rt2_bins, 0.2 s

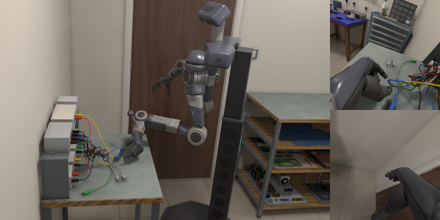R 390 -279 133, 0 0 -100, 100 0 0, 96, tips 15 -12 123, 21 106 124, 4 106 125, -13 107 122, -28 104 102. L 336 456 48, 45 67 -58, 83 -56 -1, 12, tips 15 -28 124, 15 -66 125, 6 -43 74, -10 -41 64, -22 -39 59. Base. Camera -224 1760 834, 26 -90 -36, -95 -30 8

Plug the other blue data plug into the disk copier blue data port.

0 128 128 128 128 128 128 0 128 128 128 128 128 128 128 128 128 128 128 128 128 128 128 122 123 130 128 128 128 222 128 128 128 128 128 128 128 128 128 128 128 129 128 128 128 128 128 128
